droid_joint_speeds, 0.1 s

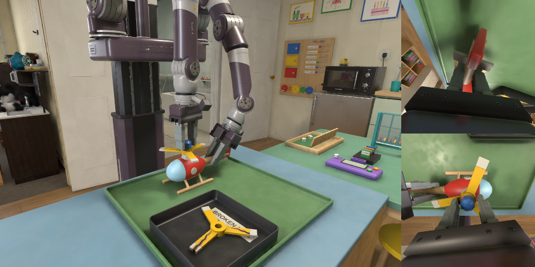R joints -15 57 27 96 -85 0 -90, 381 -104 142, 0 0 -100, 17 -99 0, 42. L joints -12 71 58 34 58 38 -128, 384 1 58, -18 -50 -85, 98 -1 -20, 22. Torso joints 905. Base. Camera 930 -516 380, -73 62 -29, 65 76 1

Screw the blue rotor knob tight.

[0.00, 0.01, -0.02, 0.01, -0.01, 0.00, -0.01, 0.55, 0.00, 0.00, 0.00, 0.00, 0.00, 0.00, 0.00, 1.00, 0.000, 0.000, 0.000, 0.00]
